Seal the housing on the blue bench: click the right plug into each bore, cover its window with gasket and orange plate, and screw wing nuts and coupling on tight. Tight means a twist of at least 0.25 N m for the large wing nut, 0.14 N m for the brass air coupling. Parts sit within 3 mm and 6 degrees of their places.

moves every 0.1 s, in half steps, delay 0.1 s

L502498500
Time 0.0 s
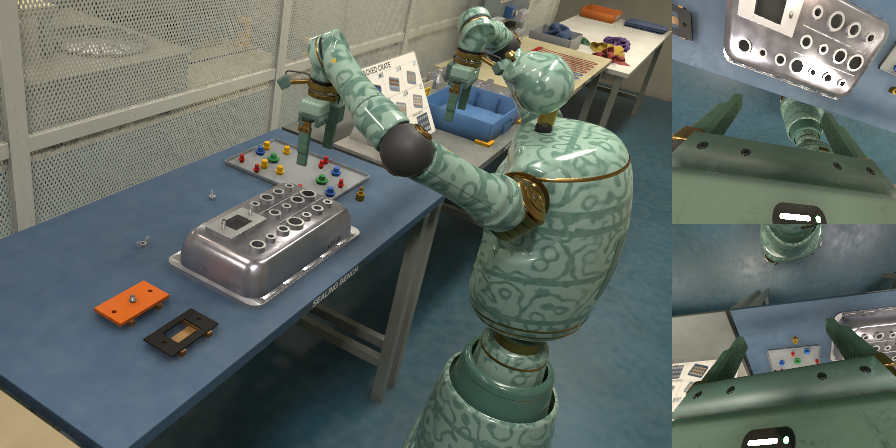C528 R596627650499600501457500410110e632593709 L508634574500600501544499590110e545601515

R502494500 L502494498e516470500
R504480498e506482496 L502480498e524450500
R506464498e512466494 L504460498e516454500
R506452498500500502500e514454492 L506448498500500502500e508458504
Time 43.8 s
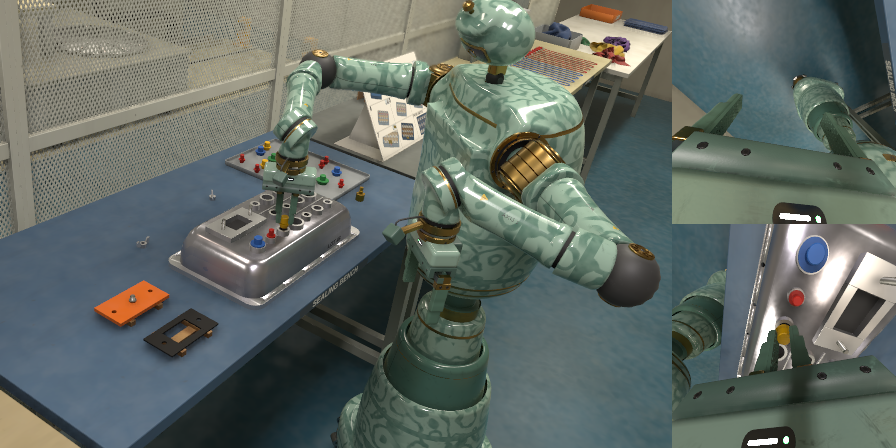C528 R497676573500600500400500500016e505610644 L558656483500600500479500598110e623614453

R502512500
R502512500
R500510500
R502512500
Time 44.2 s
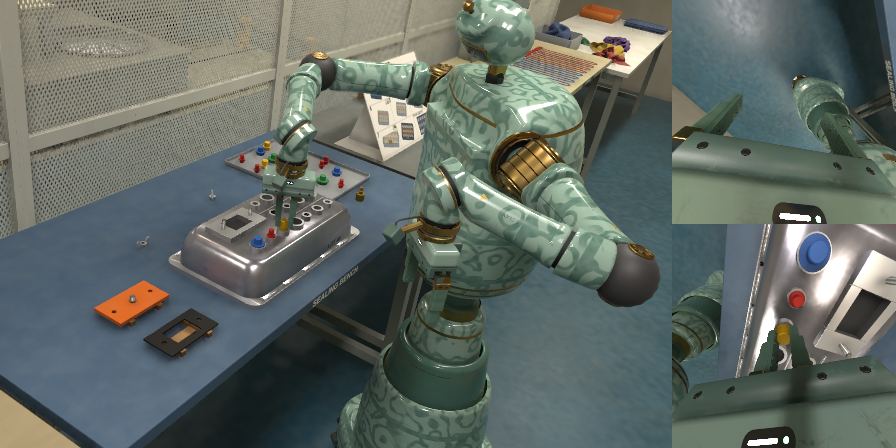C528 R497678573500600500400500500016e505611644 L558656483500600500479500598110e623614453

R502512500
R502514500
R502518500
R502524500
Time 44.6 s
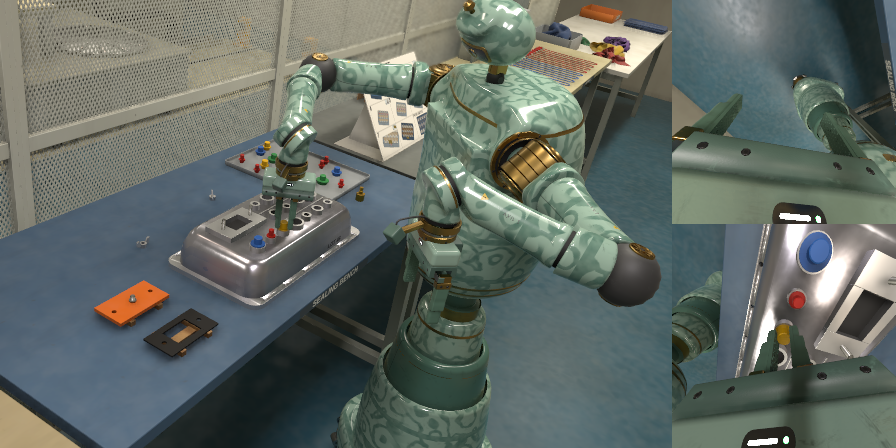C528 R497679573499600500400499500016e505612644 L558656483500600500479500598110e623613453

R502528500
R500500500500500500500
hold
hold
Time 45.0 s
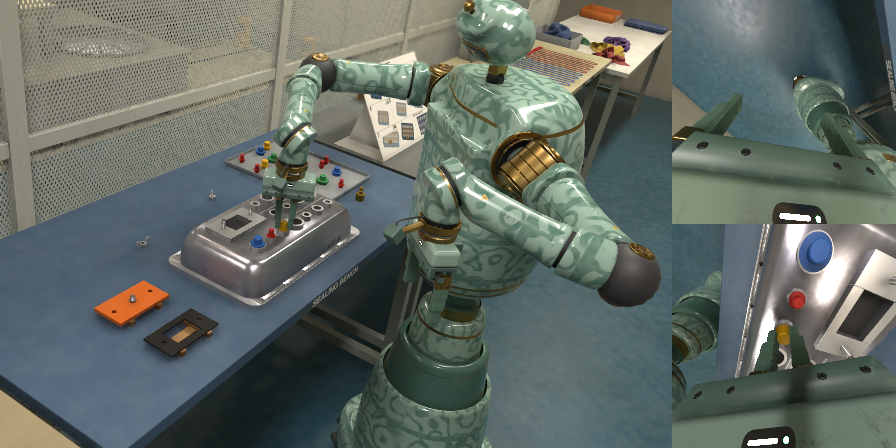C528 R497679573500600500400500500016e505612644 L558656483500600500479500598110e623614453

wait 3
R502498500
R502496500
hold
hold
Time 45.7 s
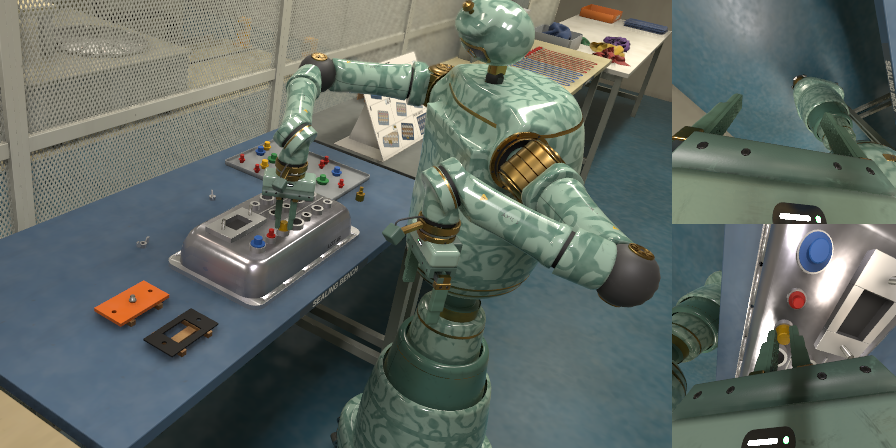C528 R497679573499600500400499500016e505612644 L558656483500600500479500598110e623614453

R502496500500498498512
hold
R502496500500500500500
R500494502
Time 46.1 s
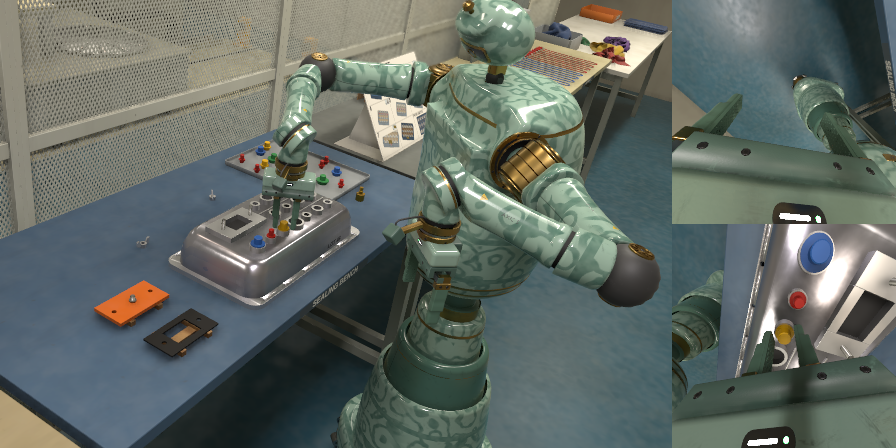C528 R497679573500600500400500499028e505611644 L558656483500600500479500598110e623613453

R498474504
R498454512
R492456542
R485472576500500500497
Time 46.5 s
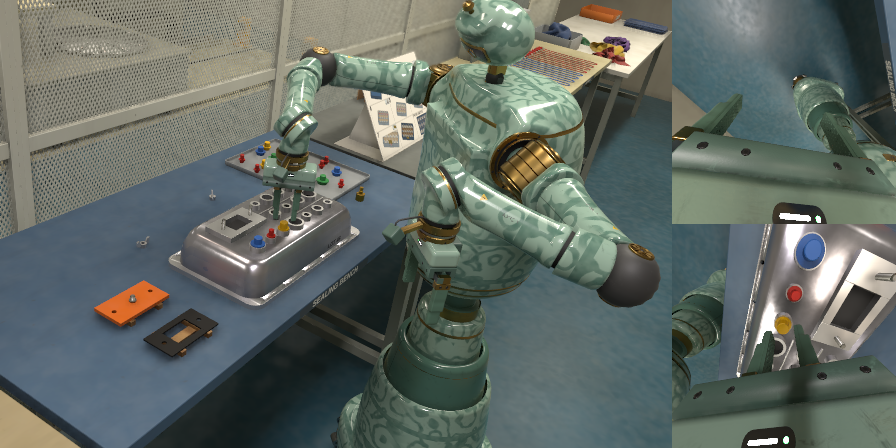C528 R496672577500600500400500499028e505607648 L558656483500600500479500598110e623613453

R481486598
R479496606
R479500608
R479500606
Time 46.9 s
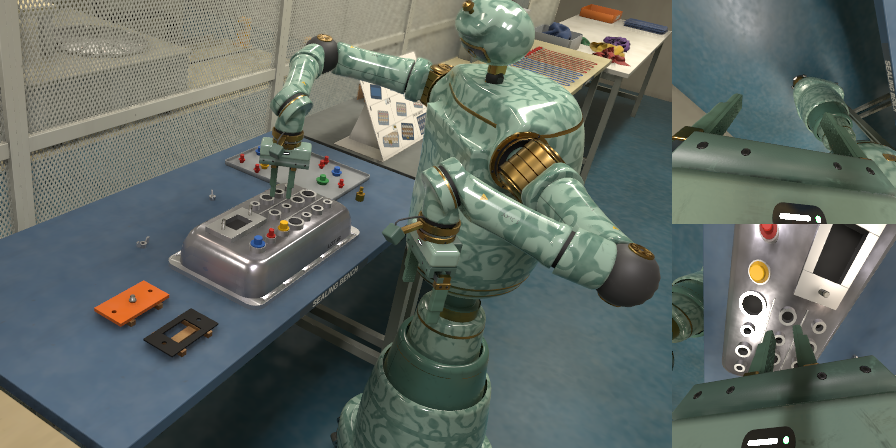C528 R492670598499600499400499499025e508605669 L558656483500600500479500598110e623614453

R479500606
R479502606
R479502608
R479504608
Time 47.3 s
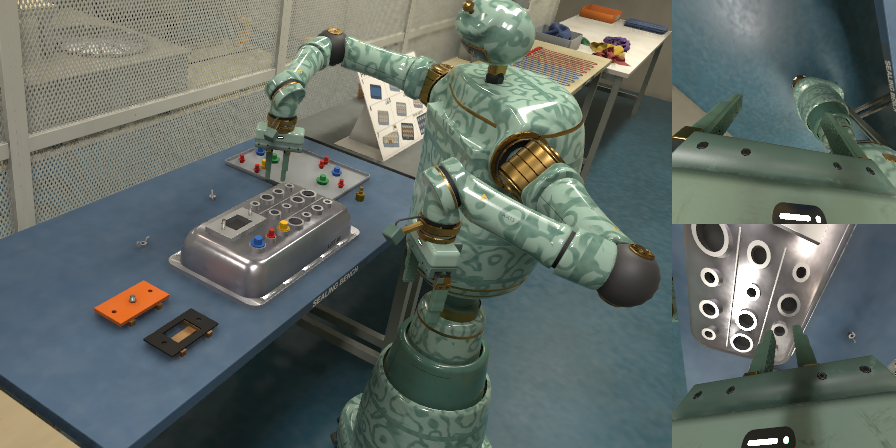C528 R487670621499600499400499499025e516604687 L558656483500600500479500598110e623614453

R479510606
R477516606
R479522602
R479526602
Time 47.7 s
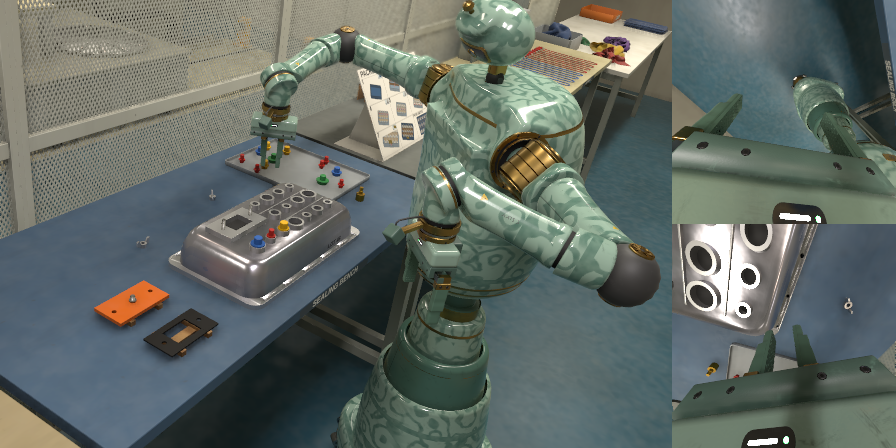C528 R482674643500600499400500499025e525606700 L558656483500600500479500598110e623614453

R481530602
R479532602
R479532604
R481530602
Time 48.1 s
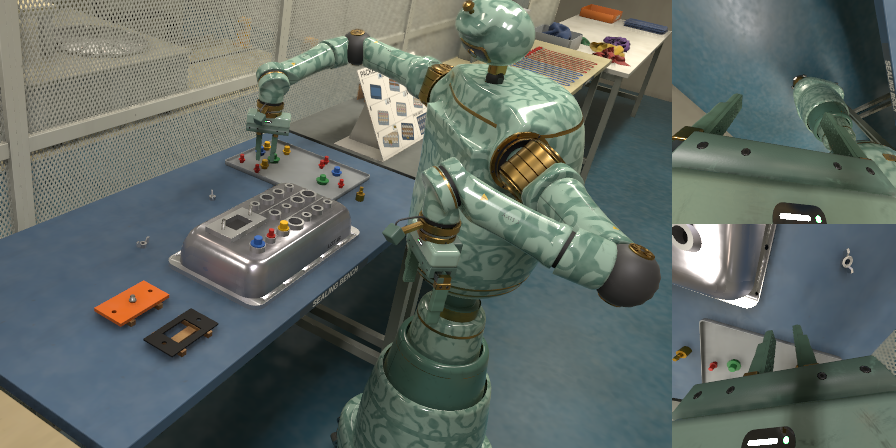C528 R477680664500600499400500499025e533609708 L558656483500600500479500598110e623614453

R481532602
R481532598
R481534592502500500500
R483536578
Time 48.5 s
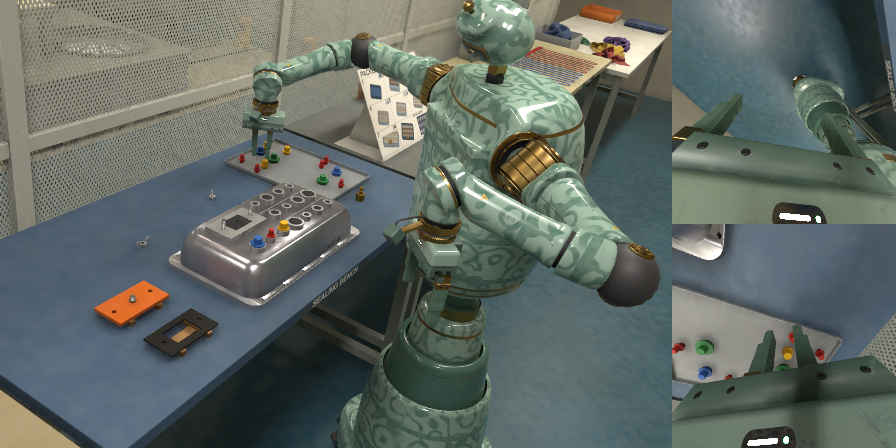C528 R473687685500600499400500499025e537612711 L558656483500600500479500598110e623614453

R490540548
R496540522
R498524506
hold
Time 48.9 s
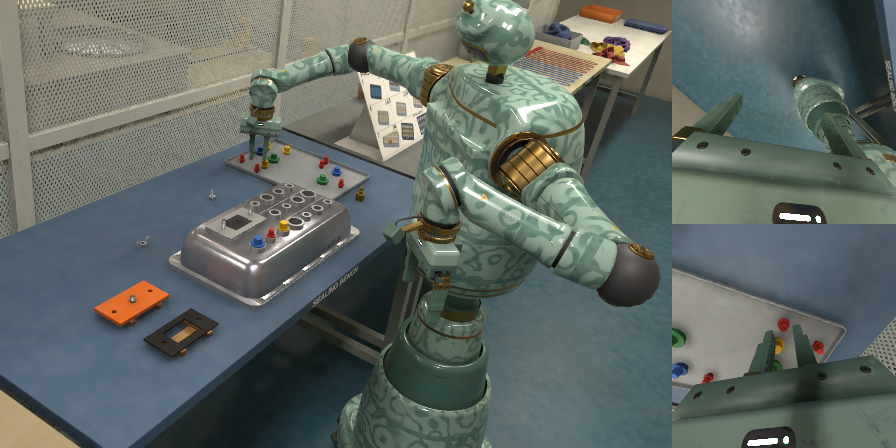C528 R472695692501600500400501499025e537614711 L558656483500600500479500598110e623614453

hold
hold
R502508498500500500491
R502516498
R502520498
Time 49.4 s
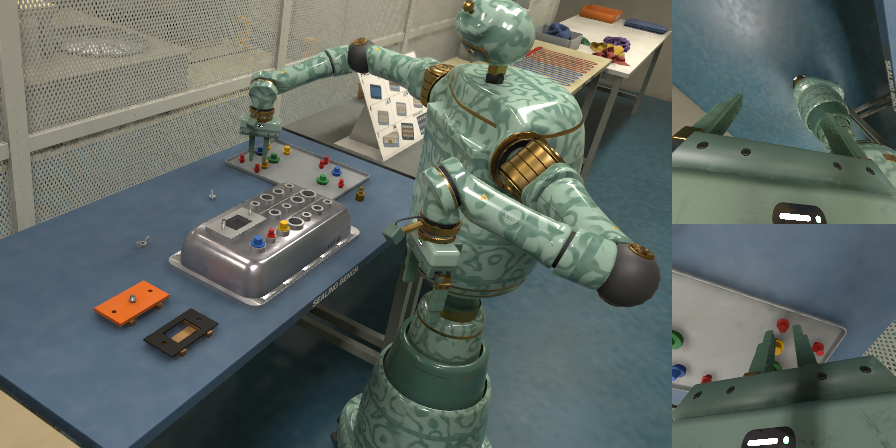C528 R471696692500600500400500499016e536615710 L558656483500600500479500598110e623614453

R502518498
R502516500
R502512500
R500510500
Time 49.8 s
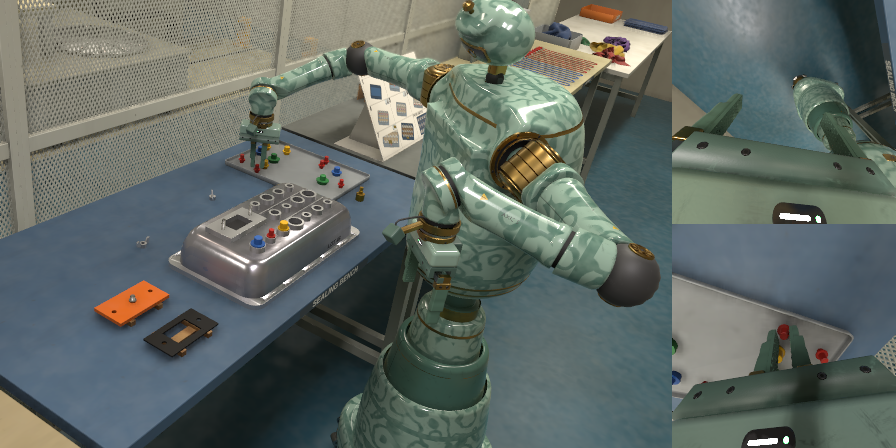C528 R472700691500600500400500499016e536616710 L558656483500600500479500598110e623614453

R500510500
hold
hold
R500502500500500500484
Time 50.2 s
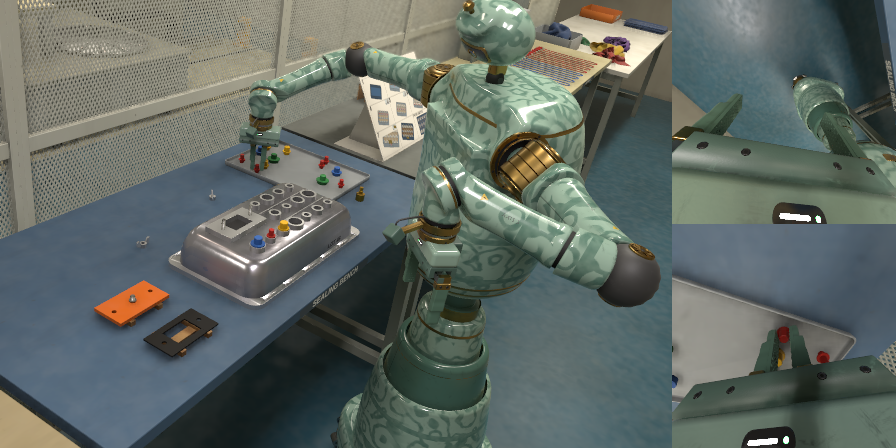C528 R472701691500600500400500499016e535617709 L558656483500600500479500598110e623613453

hold
hold
hold
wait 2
R502478498
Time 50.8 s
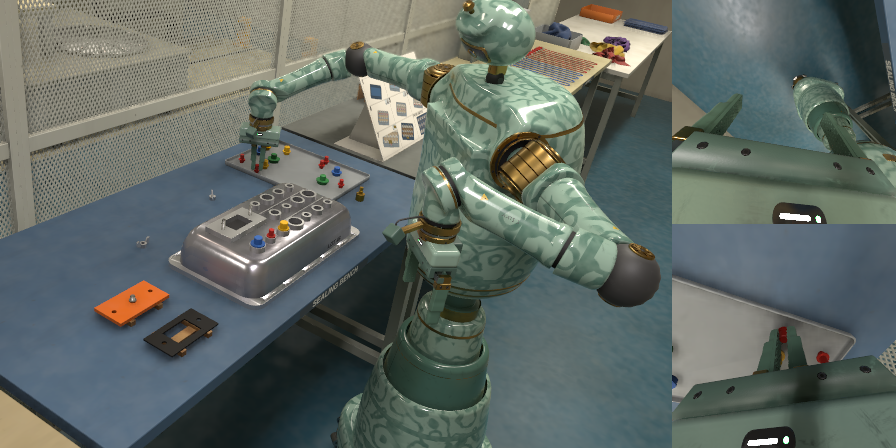C528 R471701691500600500400500499011e535617709 L558656483500600500479500598110e623614453

R502452490
R504440462
R505444430e492472494
R505452406
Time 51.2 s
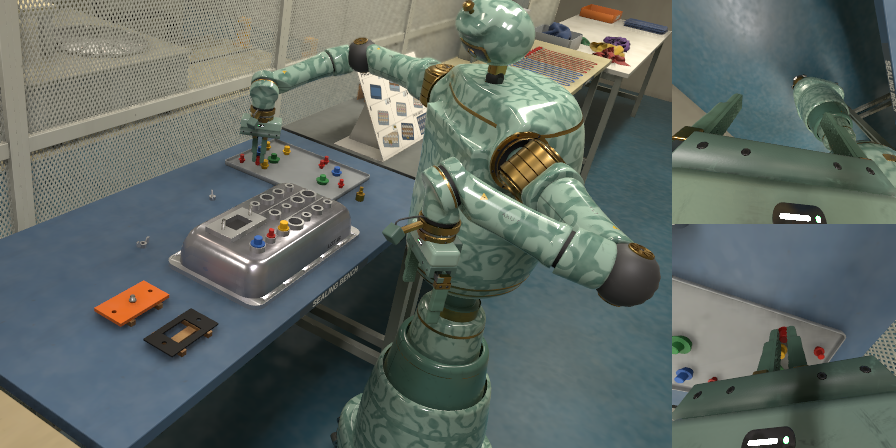C528 R472691684500600500400500499011e536612710 L558656483500600500479500598110e623613453

R505458398
R509464398
R509462396
R507462396
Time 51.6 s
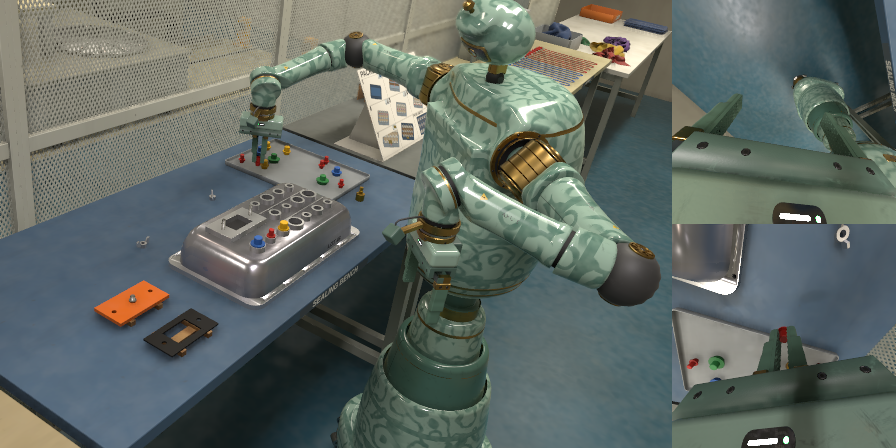C528 R474683665500600501400500499011e532610706 L558656483500600500479500598110e623613453

R507462396
R507462398
R507460396
R507462396
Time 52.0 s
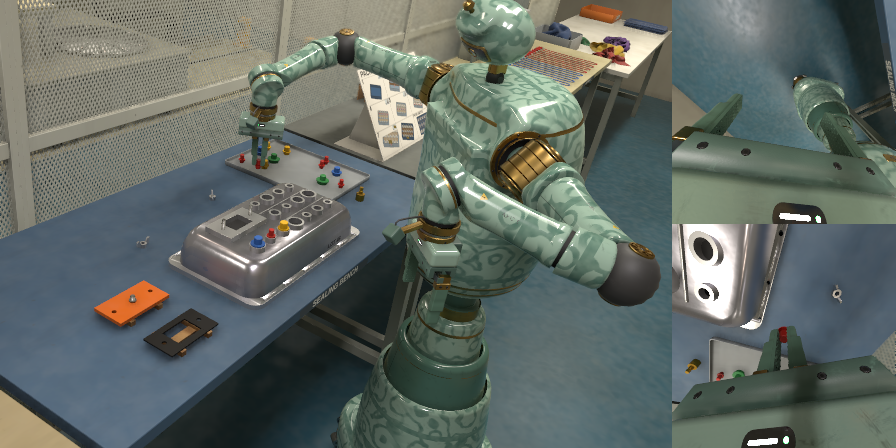C528 R476674640500600501400500499011e521606695 L558656483500600500479500598110e623613453

R507464396
R509472396
R507480394
R509488390
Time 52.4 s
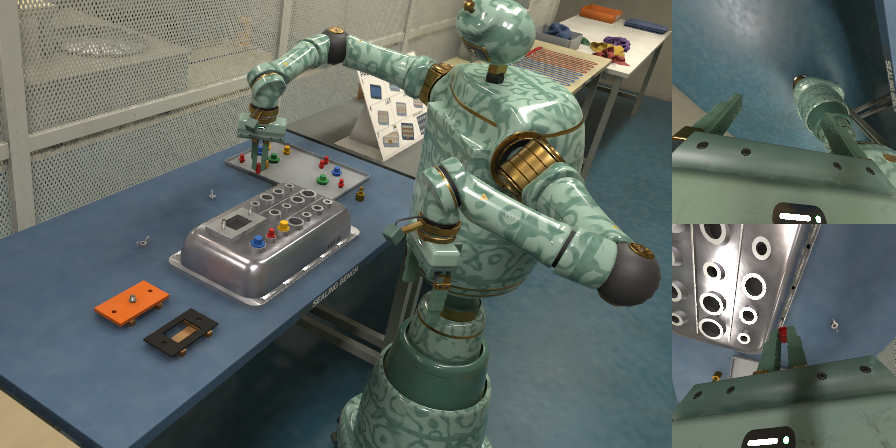C528 R477668618500600501400500499011e513604680 L558656483500600500479500598110e623613453

R507498394
R505512416
R505526442
R504536470498500502500
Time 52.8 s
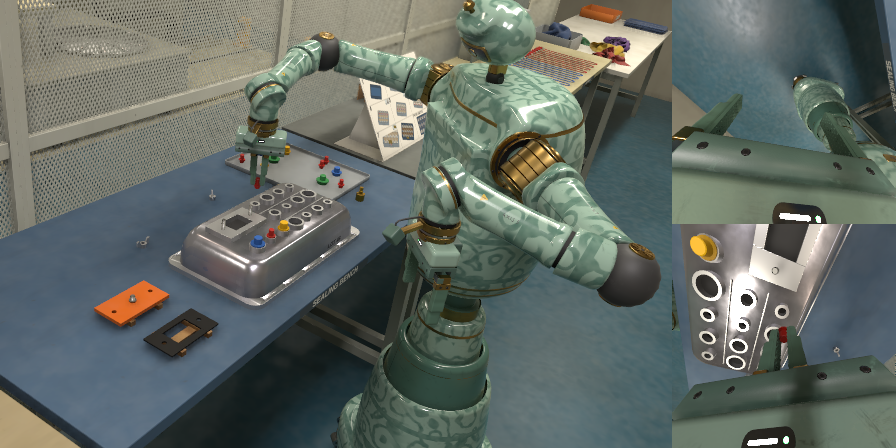C528 R479670601501600501400501499011e508604667 L558656483500600500479500598110e623613453

R502536490
R500524500
hold
hold
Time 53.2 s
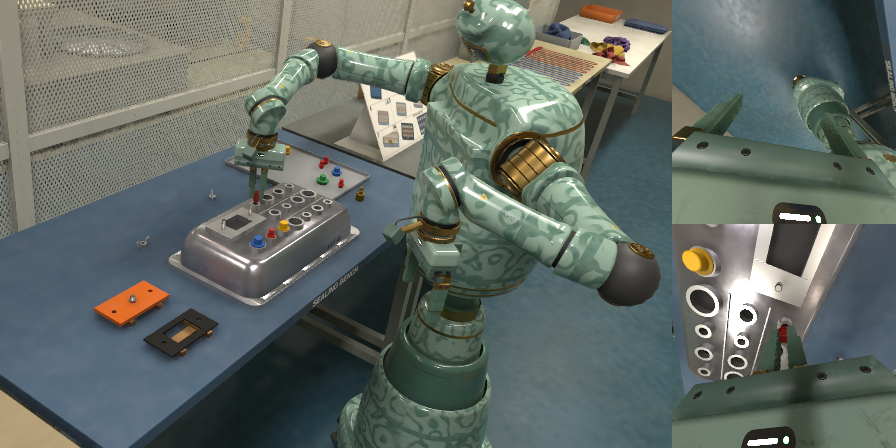C528 R479676598500600500400500500011e507608664 L558656483500600500479500598110e623613453

hold
hold
hold
R502500502
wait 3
R500500500
R498500500
R498504498
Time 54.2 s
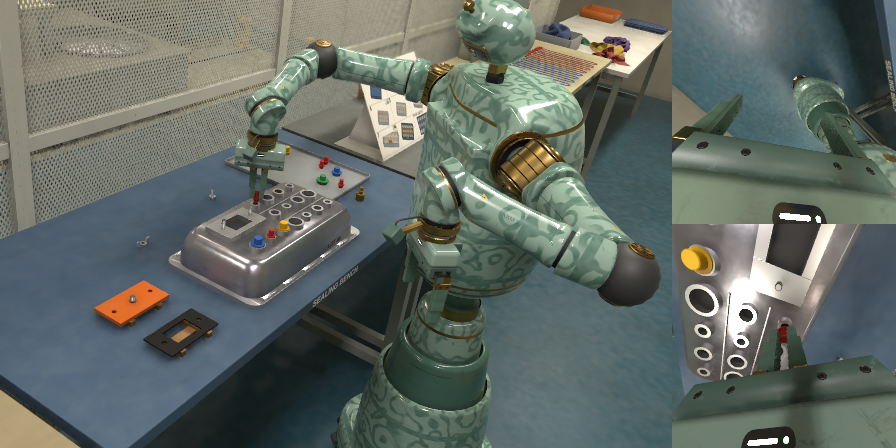C528 R479676598500600500400500500011e507608664 L558656483500600500479500598110e623613453

R500508500
R500510500
R500510500
R500512500
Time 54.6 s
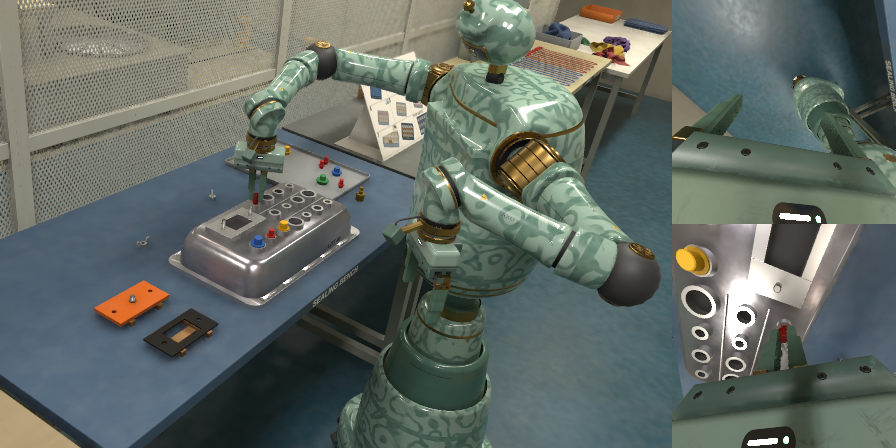C528 R478678598500600500400500500011e507610664 L558656483500600500479500598110e623613453

R502512500
R502512500
R502512500
R502518500
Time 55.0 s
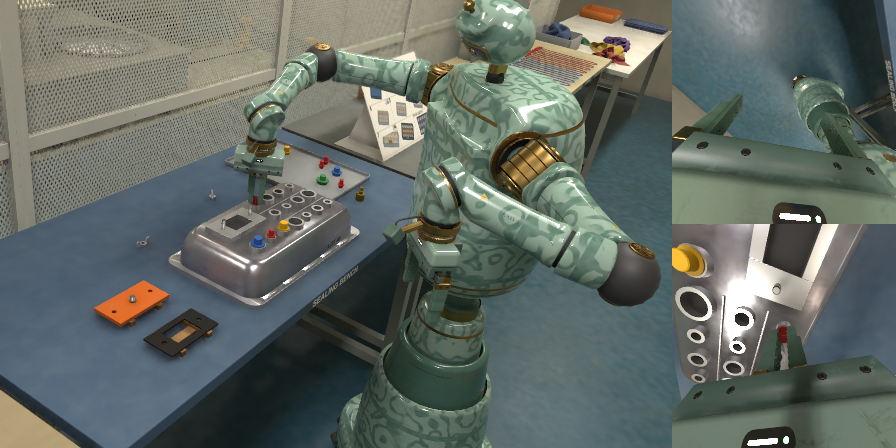C528 R478679598499600500400499500011e507610664 L558656483500600500479500598110e623613453

R502522502
R502526502
R502532502
R500500500
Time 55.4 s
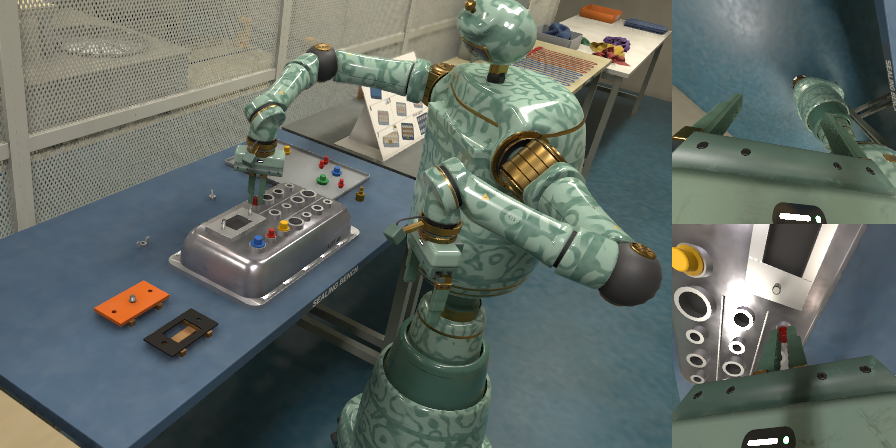C528 R478679598499600500400499500011e507611664 L558656483500600500479500598110e623613453

hold
hold
hold
hold
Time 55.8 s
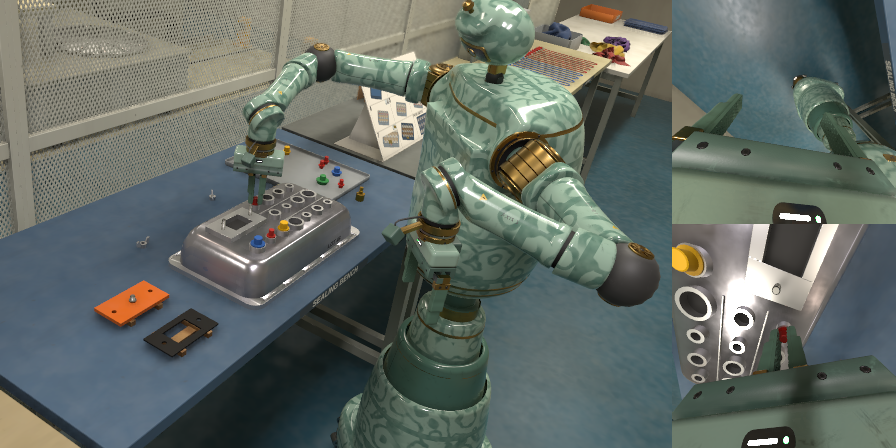C528 R478679598500600500400500499011e507611664 L558656483500600500479500598110e623613453

hold
R502498500
R502496500
hold
